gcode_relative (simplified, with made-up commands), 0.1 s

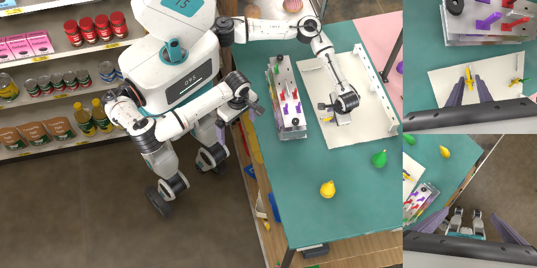R 373 14 367, 0 0 -100, 0 -100 0, 128. L 459 465 78, -28 23 -93, -82 45 36, 33. Base. Camera 964 -540 1728, -42 29 -86, 64 76 -6

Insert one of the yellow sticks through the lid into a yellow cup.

T2 G91 G1 X-1.5 Y1.5 Z-8.6
